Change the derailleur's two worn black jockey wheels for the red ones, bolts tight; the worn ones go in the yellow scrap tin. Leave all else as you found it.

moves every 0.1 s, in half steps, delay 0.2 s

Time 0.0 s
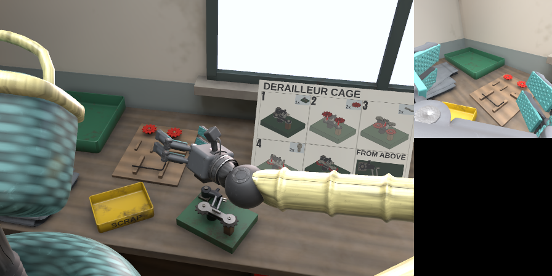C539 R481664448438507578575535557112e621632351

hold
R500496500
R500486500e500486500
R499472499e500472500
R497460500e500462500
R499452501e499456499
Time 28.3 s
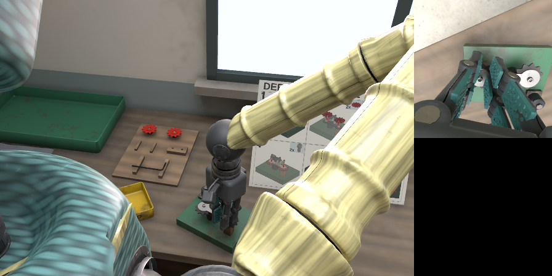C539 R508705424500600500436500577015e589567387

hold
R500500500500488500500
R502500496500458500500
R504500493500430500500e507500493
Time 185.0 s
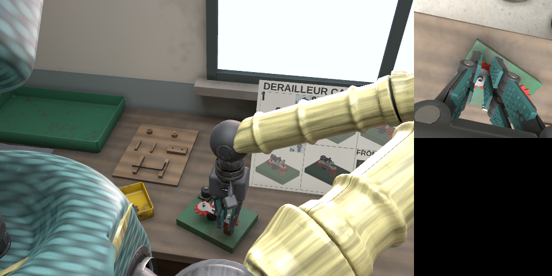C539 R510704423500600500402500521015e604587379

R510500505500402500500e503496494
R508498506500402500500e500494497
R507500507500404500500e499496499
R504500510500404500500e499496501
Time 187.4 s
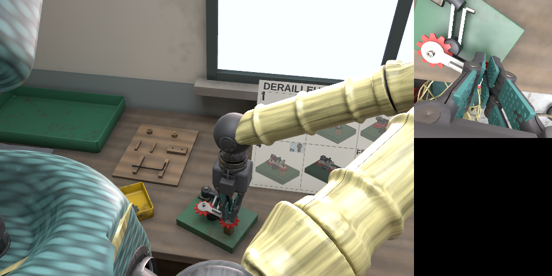C539 R512704429500600500590500457006e601583381

R505498490499600499500e504498493
R503498489499600499500e506502492
R502498487500598500500e506504492
R499498487500596500500e506504494
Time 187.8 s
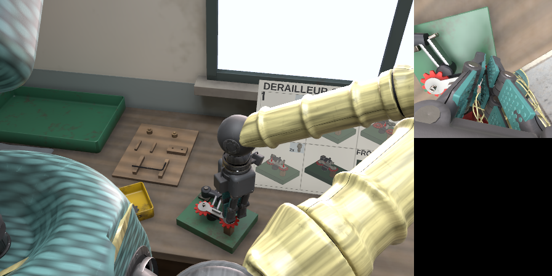C539 R513704428500600500544500410006e604584378

R497498489497596500500e503504497
R495498489497596500500e501504499
R493498490500598500500e500504500
R490498490500598500500e500504503
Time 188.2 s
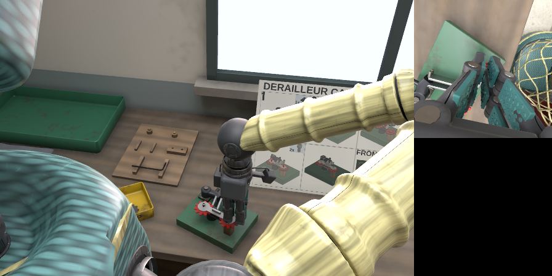C539 R514704425500600500462500408006e605585377

R490498493499596501500e500504503
R489498494499596501500e500504503
R487498495500596500500e497506506
R487498498500596500500e494506508
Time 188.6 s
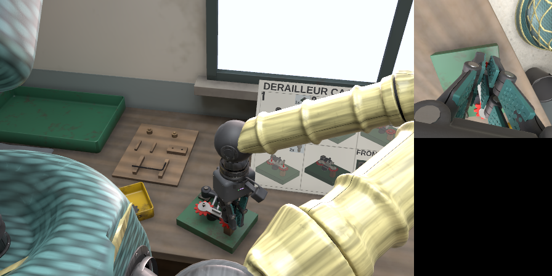C539 R512704423500600500409500458006e605586377

R487498501499596501500e498504507
R489498503499598501500e498506507
R489498505500598500500e497506508
R489498505500592500500e494506508
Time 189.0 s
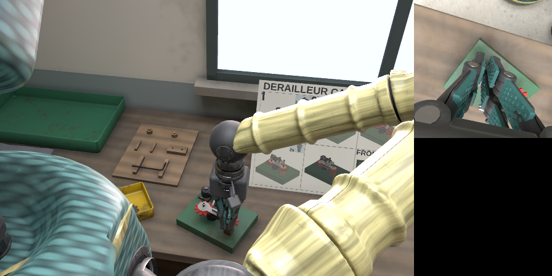C539 R510704423500600500405500531006e604587379

R491498505500584500500e497504506
R493498504501558501500e497504503
R496498501501526501500e500502500
hold
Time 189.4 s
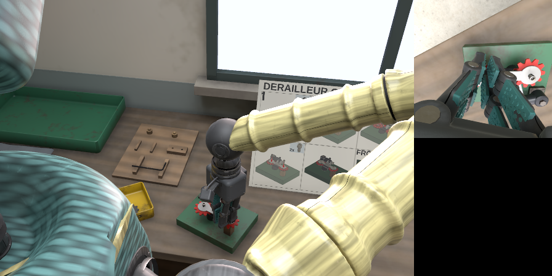C539 R508704424500600499447501585006e603588381

hold
R499498499500498500510
R499498499500498500508
hold
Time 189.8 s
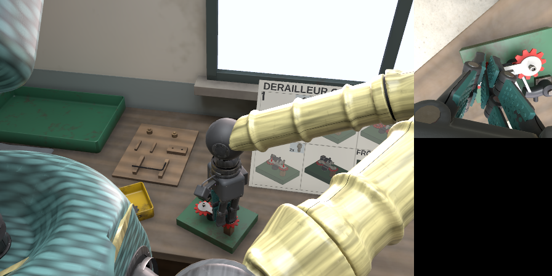C539 R507704425500600500458500591006e603588381

R500500497500478500500
R503500494500446500500e502498496
R504500493500422500500
R507500493500408500500e506496492
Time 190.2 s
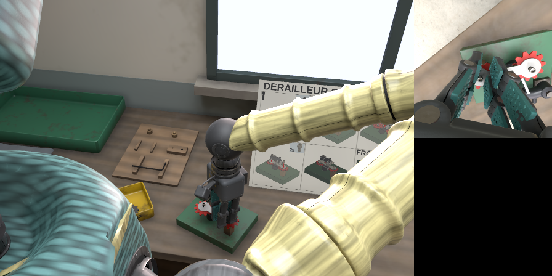C539 R507704424500600500451500587015e603588381

R510500493500404500500e505498490
R510500496500404500500e509498489
R511498497500404500500e506496489
R511498500500402500500e503494492
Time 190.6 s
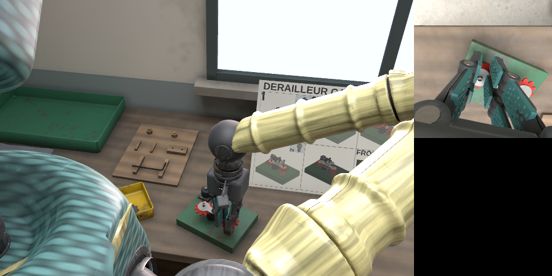C539 R509704423500600500408500539015e604587379

R510500502500402500500e502494493
R510500505500404500500e503494494
R508500506500404500500e500496497
R507498507500404500500e499496499
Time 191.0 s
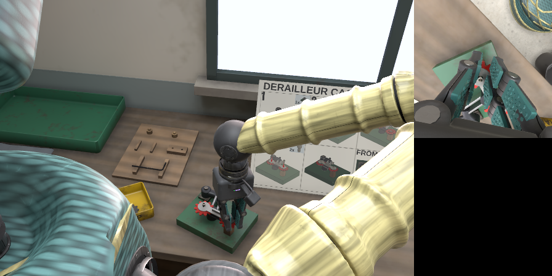C539 R511704423500600500403500475015e605586377

R505500509500404500500e496496501
R505500511500402500500e497496503
R503498511500402500500e496496504
R500498511500404500500e494496506
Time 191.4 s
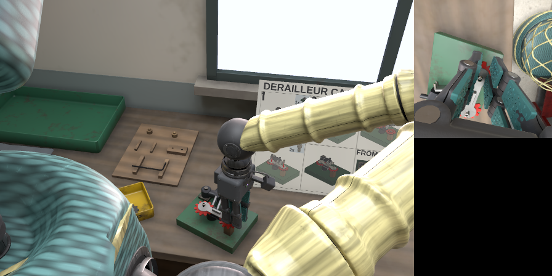C539 R513704424500600500445500416015e605585377

R497500511500404500500e496496507
R495500510501400501500e491496508
R494500511501400501500e490494510
R493498510500400500500e491496511
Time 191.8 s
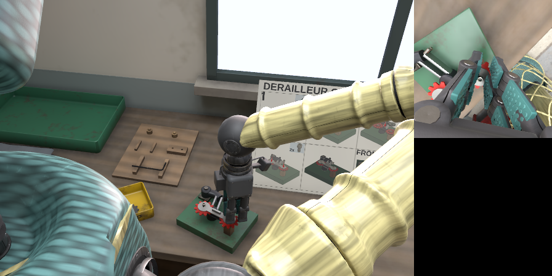C539 R514704427500600500526500403015e604584378

R490498507500398500500e491498511
R489500505500404500500e490496512
R490502504500414500485e491496511
R493500501501440501500e494500506
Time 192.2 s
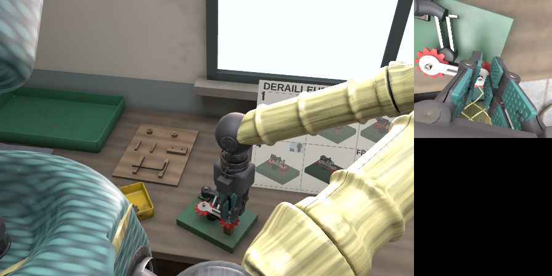C539 R512704429500600500586500449015e602583380

R497500500501474501500
hold
hold
R501500499499522499500
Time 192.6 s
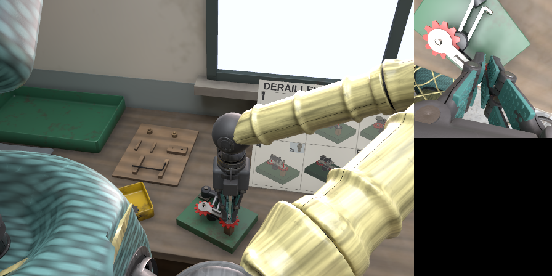C539 R511704430500600500600500492007e601583382

R506500497499556499500e504504496
R507500496500580500500
R510500493500594500500e510504488
R509500492499600499500e512506489
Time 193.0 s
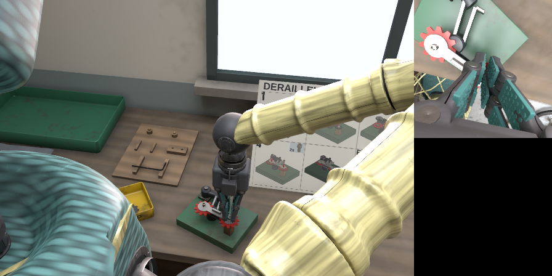C539 R511705430500600500598500480006e601583381

R507500490499600499500e506504492
R506498489499600499500e506502492
R503498489499598499500e509506492
R500498489499598499500e506504494
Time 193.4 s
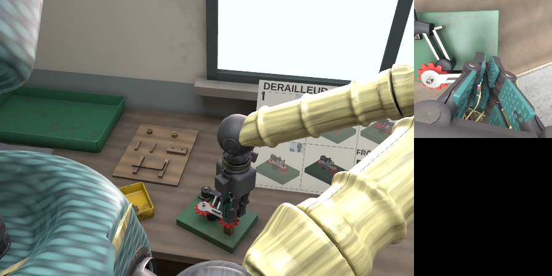C539 R513705428500600500560500420006e603584379

R499498487500598500500e503502494
R496498487500596500500e500502497
R495498489499596499500e504504499
R492498491499596501500e499506501
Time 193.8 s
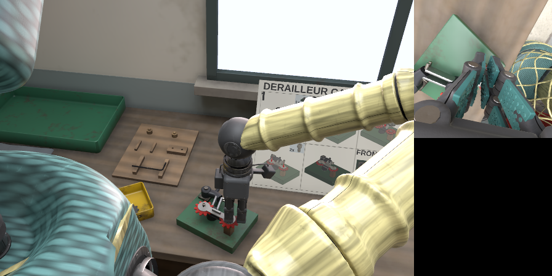C539 R514705425500600501479501402006e605585377

R492498491499596501500e499504501
R489498494499598501500e498506504
R487498495500598500500e500506506
R487498498500596500500e498504507
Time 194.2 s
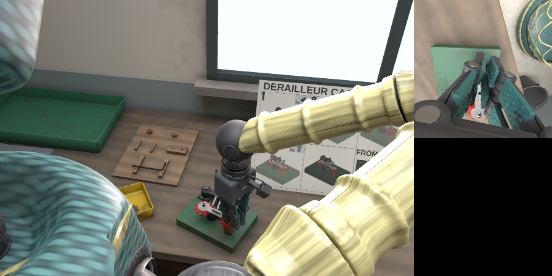C539 R513705423500600500419500442006e605586377

R489498500500596500500e496504507
R487498501500596500500e500506506
R489498503501596501500e497506506
R489498505501596501500e496504507
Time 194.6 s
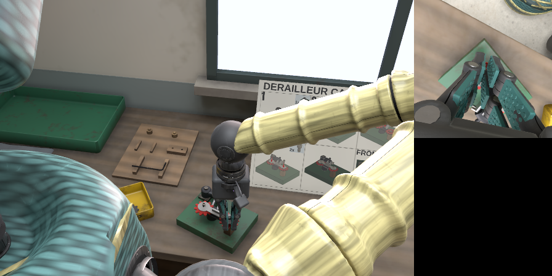C539 R510705423501600500401501513006e604587379

R490498507500592500500e500506506
R493498507500586500500e497506506
R494498506501560501500e497502503
R497498503501526501500
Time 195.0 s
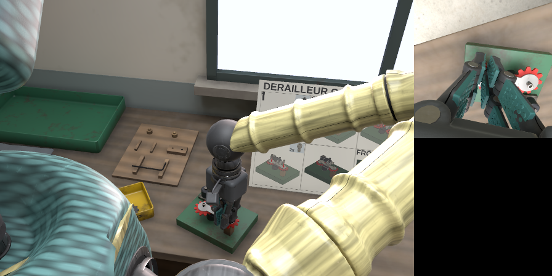C539 R508705424500600500428500570006e603588381

hold
hold
hold
R499498499500498500510
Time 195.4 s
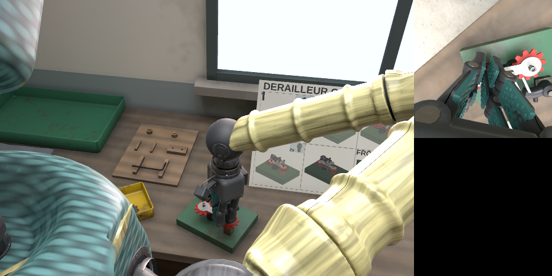C539 R507705425500600500458500591006e603588381

R499498499500500500508
hold
R500500500
hold
R501500499500478500500
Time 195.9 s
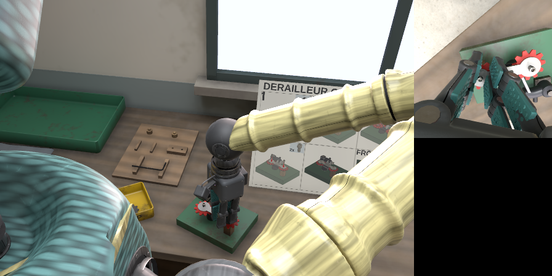C539 R507704424500600500458500591015e603588381

R503498494500444500500e502498496
R504498493500422500500
R507500493500410500500e504498493
R510500493500404500500e503498492
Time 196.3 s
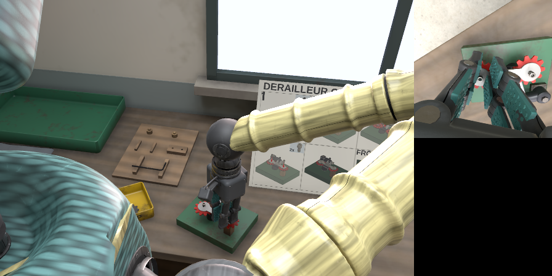C539 R508704424500600500440500580015e603588381

R510500496500404500500e503496492
R509498497500404500500e507496490
R510498499500402500500e503496492
R511500500500402500500e503494492
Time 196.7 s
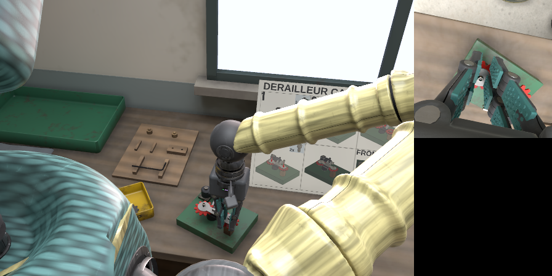C539 R510704423500600500405500530015e604587379

R510500505500404500500e503496494
R507498507500404500500e503494497
R507500507500402500500e497492500
R507500510500402500500e497494500
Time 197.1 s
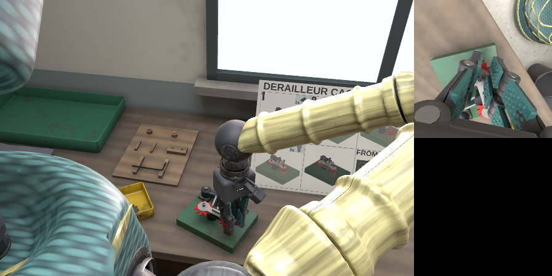C539 R512704423500600500414500450015e605586377

R505500511500404500500e499496501
R503500511501404501500e497496503
R498500510501404501500e496496504
R497498511501402499500e496496507
